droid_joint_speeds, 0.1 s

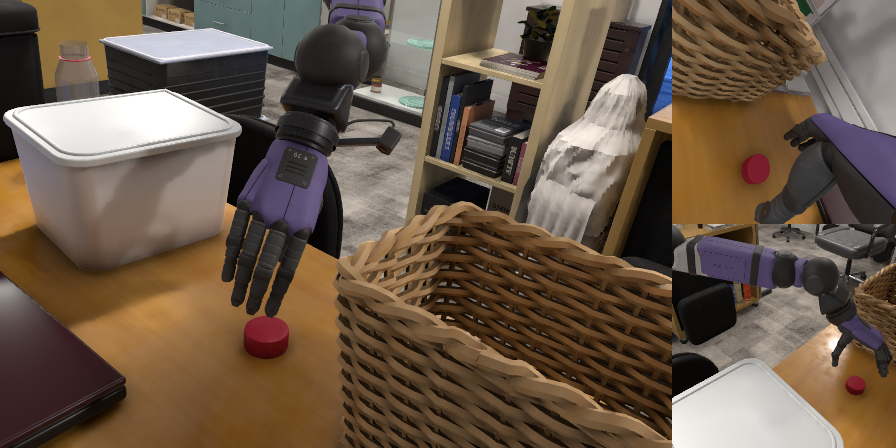R joints 26 30 60 20 -51 -19, 558 -347 84, -10 -18 -98, 86 -52 1, 91, tips 15 -6 122, 22 100 120, 4 100 123, -13 101 120, -28 97 101. Torso joints 395. Base. Camera 1063 -559 431, -78 43 -45, 43 90 10

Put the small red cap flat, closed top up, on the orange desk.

[-0.10, -0.25, 0.87, 0.58, -0.54, -0.55, 0.01, 0.000, 0.000, 0.000, 0.000, 0.000, 0.000, 0.000, 0.000, 0.000, 0.000, 0.000, 0.000, 0.002, -0.009, 0.007, 0.000, 0.000, 0.000, 0.00]
